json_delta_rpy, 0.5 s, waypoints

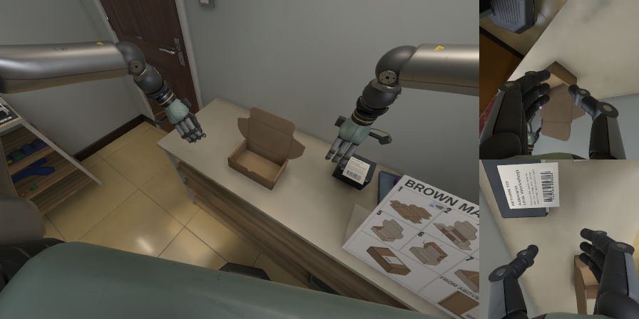R 587 -268 968, 1 0 -100, -90 43 0, 68, tips 0 -44 145, 23 42 147, 0 42 146, -23 42 147. L 583 254 980, 0 -51 -86, 96 24 -14, 29, tips 0 24 145, 23 -23 146, 0 -23 146, -23 -23 147. Base. Head 10 52. Camera 130 13 1444, 60 11 -79, 17 -99 0

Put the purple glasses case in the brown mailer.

{"right": {"position": {"x": 10.5, "y": -179.3, "z": -10.8}, "rotation": {"roll": -0.3, "pitch": 0.1, "yaw": 1.0}, "grip": 0.55, "thumb": {"thumb_x": 0.0, "thumb_y": 0.1, "thumb_z": 0.1}, "index": {"index_x": 0.0, "index_y": 0.4, "index_z": 0.0}, "middle": {"middle_x": 0.0, "middle_y": 0.3, "middle_z": 0.0}, "ring": {"ring_x": 0.0, "ring_y": 0.3, "ring_z": 0.0}}, "left": {"position": {"x": -0.1, "y": 0.1, "z": 0.1}, "thumb": {"thumb_x": 0.0, "thumb_y": 0.7, "thumb_z": 0.2}, "index": {"index_x": 0.0, "index_y": 0.6, "index_z": -0.4}, "middle": {"middle_x": 0.0, "middle_y": 0.4, "middle_z": 0.2}, "ring": {"ring_x": 0.0, "ring_y": 0.4, "ring_z": 0.2}}, "head": {"pan": -0.1, "tilt": 0.1}}
